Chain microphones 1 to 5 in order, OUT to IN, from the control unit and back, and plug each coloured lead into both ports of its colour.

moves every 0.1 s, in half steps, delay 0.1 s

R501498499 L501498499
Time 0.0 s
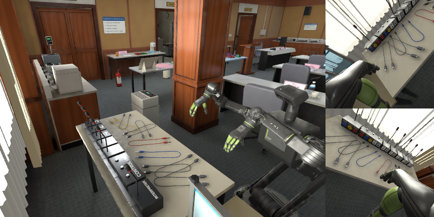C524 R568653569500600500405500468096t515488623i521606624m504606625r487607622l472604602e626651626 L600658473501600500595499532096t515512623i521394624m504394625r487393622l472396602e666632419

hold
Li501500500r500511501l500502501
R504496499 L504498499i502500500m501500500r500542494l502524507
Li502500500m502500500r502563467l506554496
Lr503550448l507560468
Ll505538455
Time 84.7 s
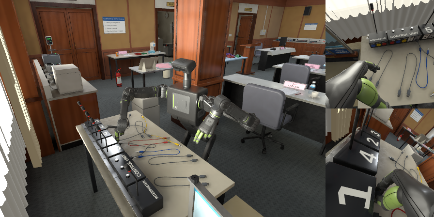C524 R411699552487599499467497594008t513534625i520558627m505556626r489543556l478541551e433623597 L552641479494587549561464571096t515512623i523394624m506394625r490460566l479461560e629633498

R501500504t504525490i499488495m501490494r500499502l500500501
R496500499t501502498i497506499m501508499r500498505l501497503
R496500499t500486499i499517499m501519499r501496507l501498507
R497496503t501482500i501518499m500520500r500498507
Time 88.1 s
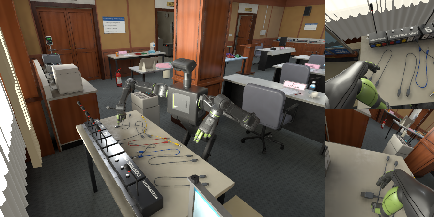C524 R400699620482598497496502600042t515518624i524575625m506575625r490541566l478539559e427623661 L552641479494587549561465571096t515512623i523394624m506394625r490460566l479461560e629633498

R496532501500492500500t500504500i500496500m500495500e499518501
R499522501t500504500i500496500m500495500e499504496
R501510501t500504500i500496500m500495500e499500496
R501502501t500504500i500496500m500495500
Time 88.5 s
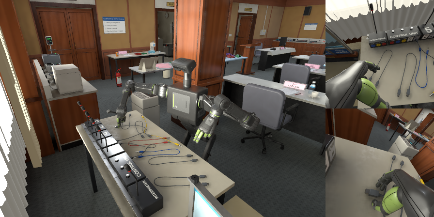C524 R399706620483599497490501599030t515524624i524569625m506568625r490541566l478539559e427626660 L552641479494587549561465571096t515512623i523394624m506394625r490460566l479461560e629633498

Rt500504500i500496500m500495500
Rt500504500i500496500m500495500
Rt500504500i500496500m500495500
Rt500504500i500496500m500496500
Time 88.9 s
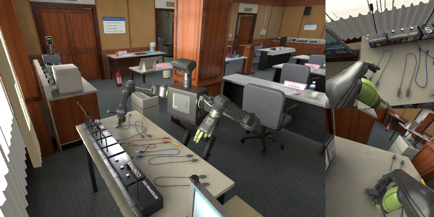C524 R399706620483598497490501599020t515528624i524564625m506562625r490541566l478539559e427626660 L552641479494587549561465571096t515512623i523394624m506394625r490460566l479461560e629633498

Rt499504500i500495500m500496500
Rt499504500i500495500m500496500
Rt499500500i500495500m500501500
Rt500504499i499499500m500499500
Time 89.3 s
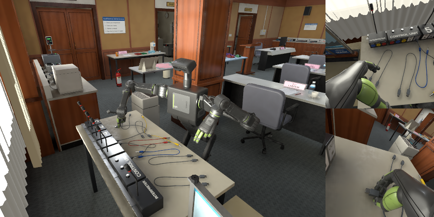C524 R399706620483598497490501599012t515531625i524559626m506557625r490541566l478539559e427626660 L552641479494587549561465571096t515512623i523394624m506394625r490460566l479461560e629633498

Rt501511496i499497498m500496498r500500498l501500498
R501496499500498500500t502518494i498494497m500493497r500500497
R504478484501492499500t502517494i499492497m499492496l501501497
R507458465501482499500t502516495r500500497
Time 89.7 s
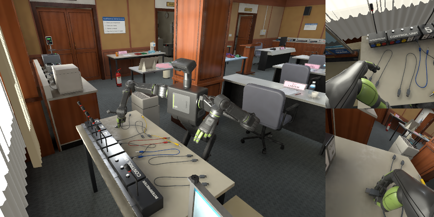C524 R399706620483599497488501599009t515534624i524559625m507557625r490540564l479539558e427626660 L552641479494587549561465571096t515512623i523394624m506394625r490460566l479461560e629633498

R509456441504472499500r500500497l501500498
R509468427507468499500r500500497l500500498
R506490435506476497500r500500497l500500498
R502508456503488497500
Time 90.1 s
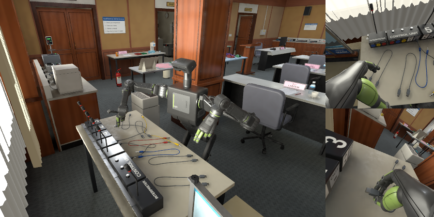C524 R401698608485599497471498596009t515534624i524559625m506557625r490540561l479540555e425623653 L552641479494587549561465571096t515512623i523394624m506394625r490460566l479461560e629633498

R500508480r500501497l500501498
R500502497
R500498503499498501500
Rr499501499l500501498
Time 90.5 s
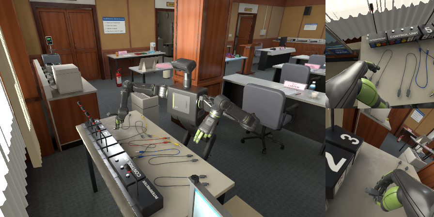C524 R401700602486599498466497594009t515534624i524559625m506557625r490541557l479541553e424623646 L552641479494587549561465571096t515512623i523394624m506394625r490460566l479461560e629633498

hold
R499498499
R485498490501498501500r500501499
R469498480503494503500
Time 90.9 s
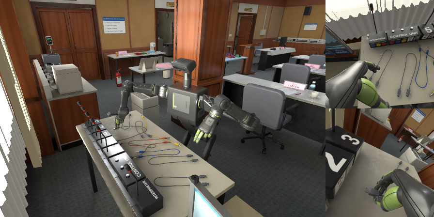C524 R401700602485599498465497594009t515534624i524559625m506557625r490542557l478542551e424623646 L552641479494587549561465571096t515512623i523394624m506394625r490460566l479461560e629633498

R461496471503492506500
R458496469501494504500
R462498473
R469498480
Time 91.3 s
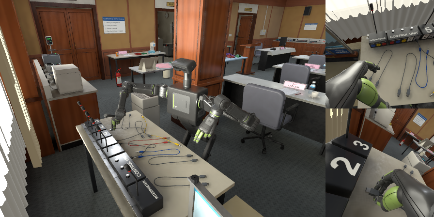C524 R393699596483599499461494592009t515534624i524559625m506557625r490543556l478542551e423623640 L552641479494587549561465571096t515512623i523394624m506394625r490460566l479461560e629633498

R480496489
R489498494
R493498499
R494498497
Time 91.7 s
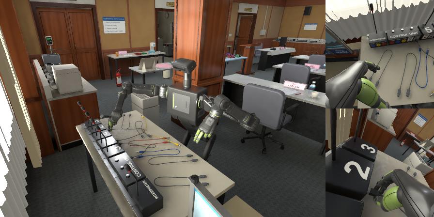C524 R388699593483598499461494592009t515534624i524559625m506557625r490543556l478542551e423623636 L552641479494587549561465571096t515512623i523394624m506394625r490460566l479461560e629633498

R494498497
R494498497
hold
hold
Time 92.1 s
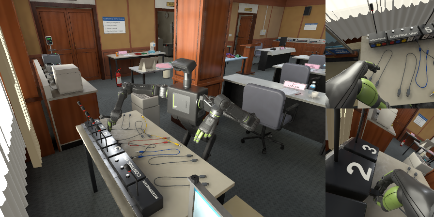C524 R387699592483599499461494592009t515534624i524559625m506557625r490543556l478542551e423623635 L552641479494587549561465571096t515512623i523394624m506394625r490460566l479461560e629633498

hold
R497498500t503525490i497487495m500488495l500500501
R496498499t504531486i497484494m500485493
R493498493t504532485i497484493
R492498489i497483493m498484492
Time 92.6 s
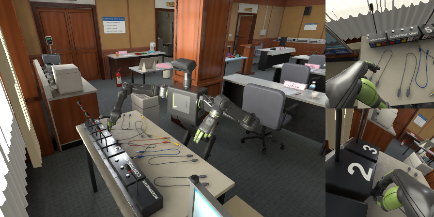C524 R386699592483599499461494592008t515535624i524559625m508557625r490543556l478542551e423623635 L552641479494587549561465571096t515512623i523394624m506394625r490460566l479461560e629633498

R487496482t504532485l501500500
R485496479
R483496477
R482496476
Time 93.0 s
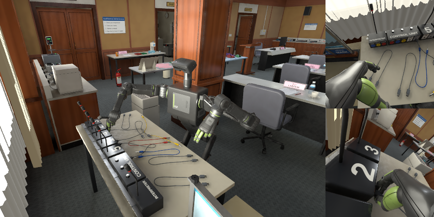C524 R385699590483599500462493592008t513536623i525559626m505558625r490543556l478542551e423624632 L552641480494587549561465571096t515512623i523394624m506394625r490460566l479461560e629633498

R483496477
R486494477
R486496477
R489498477496496504500
R496498493
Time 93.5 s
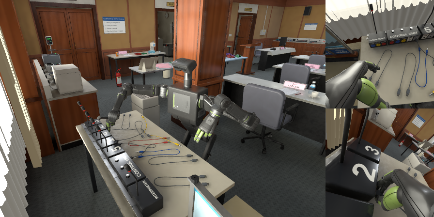C524 R384699590484599501462493592007t512537623i525560626m504559626r490543556l478542551e423624630 L553641480493587548561465571096t515512623i523394624m506394625r490460566l479461560e629633498

R503496506e500488520
R506496509
R510496507
hold
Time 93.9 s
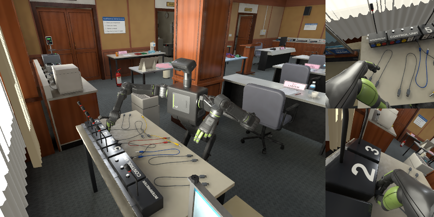C524 R385699590482598499460494592008t513537623i525560626m505559626r490543556l478542551e423623633 L552641479494587549561465571096t515512623i523394624m506394625r490460566l479461560e629633498

R507496504
hold
Ri495481493m500482491
hold
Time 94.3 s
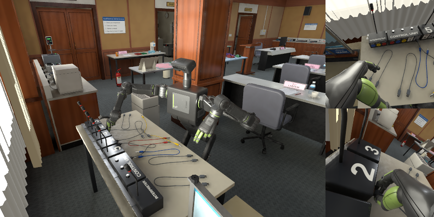C524 R385699590482598499460494591008t515536624i525560626m505558626r490543556l478542551e423623634 L552641479494587549561465571096t515512623i523394624m506394625r490460566l479461560e630633498

R500498503t502520492i497489496m498490495r500499502l500499501
R494498497t499499499i499505499m496505499r500498506l501497503
R494498497t499484500i499515499m498517499l501498507
R500494500t500481501i500517500m500519500
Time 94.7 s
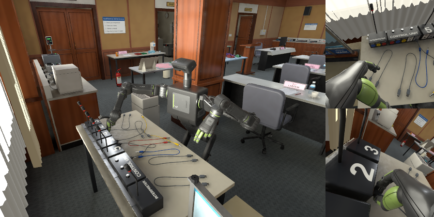C524 R385699591482598499460494592010t515535624i524560626m507559625r490541558l478540553e423623633 L552641479494587549561465571096t515512623i523394624m506394625r490460566l479461560e629633498

R510474507t500483501i500513500m500514501r500500502l500500504
R520452514500504500500t500493500i500504500m499505500r500500502
R525446520500526500500t500499500r500500502l500500502
R530452521500550500500r500500502l500500501
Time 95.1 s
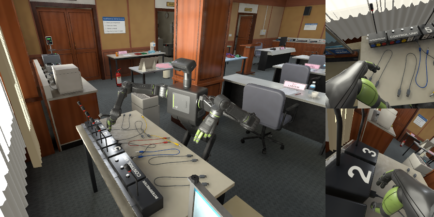C524 R387694592482598499461494592046t515517624i524577625m506577625r490541563l479539559e423621636 L552641479494587549561465571096t515512623i523394624m506394625r490460566l479461560e629633498

R530468521497566500500r500500502
R530480521497574500500
R530490524499578501500
R530496527499578501500
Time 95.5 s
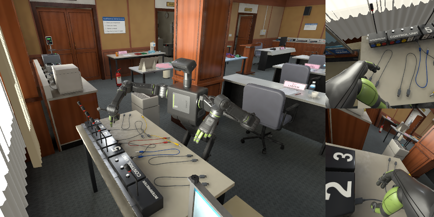C524 R393687597483598505506496600045t515517625i524576625m506577625r490541565l478539560e423620635 L552641479494587549561465571096t515512623i523394624m506394625r490460566l479461560e629633498

R530498530499578501500e500506511
R527498530499576501500
R525496531499578501500
R527498533500578503500
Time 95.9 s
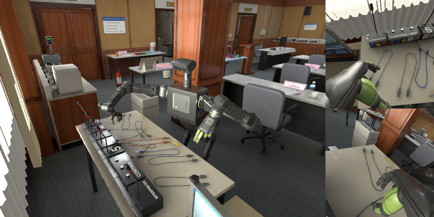C524 R399687602488599512560497580044t515517625i524576625m506577625r490541565l478539560e423622638 L552641479494587549561465571096t515512623i523394624m506394625r490460566l479461560e629633498

R527498533499576504500
R525498531499574504500
R522496528500568503500
R518496524501556501500
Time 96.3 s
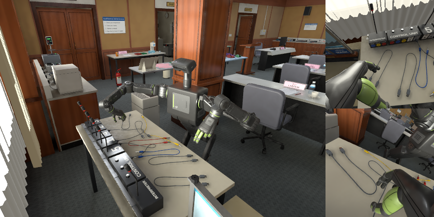C524 R406687610496599517596500527044t515517625i524576625m506577625r490541565l478539560e424625652 L552641479494587549561465571096t515512623i523394624m506394625r490460566l479461560e629633498

R520498523500536500500
R520498523500516500500
R513498516
hold
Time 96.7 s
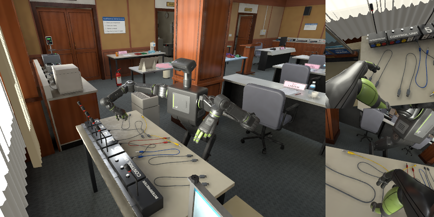C524 R409686614499598518600500505044t515517625i524576625m506577625r490541565l478539560e426626659 L552641479494587549561465571096t515512623i523394624m506394625r490460566l479461560e629633498

R501498501500500500500
hold
B500499499
B499492490
B497478475
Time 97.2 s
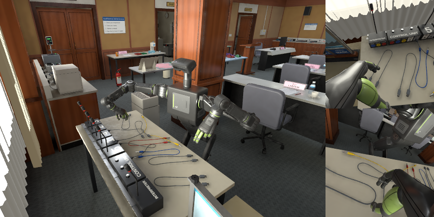C524 R410686615500598518600500505044t515517625i524576625m506577625r490541565l478539560e426626660 L552641479494587549561465571096t515512623i523394624m506394625r490460566l479461560e629633498

B494464458
B491454446
B491450441
B491451443
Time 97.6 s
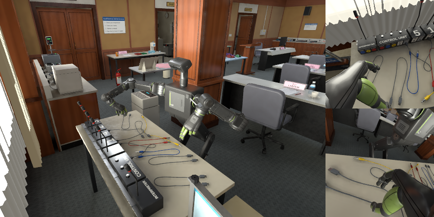C524 R403686641502598518600500494044t515517625i524576625m506577625r490541565l478539560e425626684 L529641490499587549568465564096t515512623i523394624m506394625r490460566l479461560e607633500

B493460453
B495471466
B498487484
R506492489501500501500
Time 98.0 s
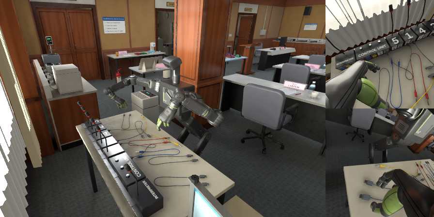C524 R398687680504599516598499478044t515517625i524576625m506577625r490541565l478539560e426626718 L499641512507587548577465553096t515512623i523394624m506394625r490460566l479461560e579633508

hold
R501498499
hold
hold
